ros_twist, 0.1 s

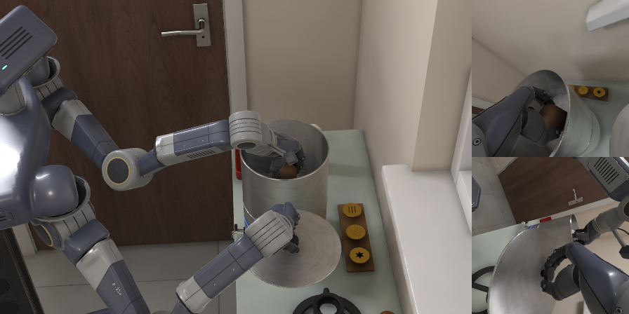R 527 -304 302, 50 2 -87, -4 100 0, 24, tips 15 27 124, 24 64 125, 7 66 125, -10 43 56, -22 41 51. L 590 -103 294, -1 0 -100, -87 -50 0, 40, tips 15 -20 124, 24 -74 125, 5 -76 125, -9 -40 61, -21 -40 54. Base. Camera 161 -1295 1569, 18 70 -69, 95 -30 -5

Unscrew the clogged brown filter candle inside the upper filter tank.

right_twist: {linear: {x: 0.000, y: 0.000, z: 0.000}, angular: {x: 0.00, y: 0.00, z: 0.00}}
right_gripper: {position: 0.009}
right_thumb: {thumb_x: 0.000, thumb_y: 0.000, thumb_z: 0.000}
right_index: {index_x: 0.000, index_y: 0.000, index_z: 0.000}
right_middle: {middle_x: 0.000, middle_y: 0.000, middle_z: 0.000}
right_ring: {ring_x: 0.000, ring_y: 0.000, ring_z: 0.000}
right_little: {little_x: 0.000, little_y: 0.000, little_z: 0.000}
left_twist: {linear: {x: 0.000, y: 0.000, z: 0.000}, angular: {x: 0.04, y: 0.00, z: 0.94}}
left_gripper: {position: 0.026}
left_thumb: {thumb_x: -0.016, thumb_y: 0.156, thumb_z: 0.046}
left_index: {index_x: 0.009, index_y: -0.083, index_z: 0.015}
left_middle: {middle_x: -0.001, middle_y: -0.094, middle_z: 0.025}
left_ring: {ring_x: 0.001, ring_y: -0.004, ring_z: 0.012}
left_little: {little_x: 0.000, little_y: 0.000, little_z: 0.000}
cmd_vel: {linear: {x: 0.000, y: 0.000}, angular: {z: 0.00}}
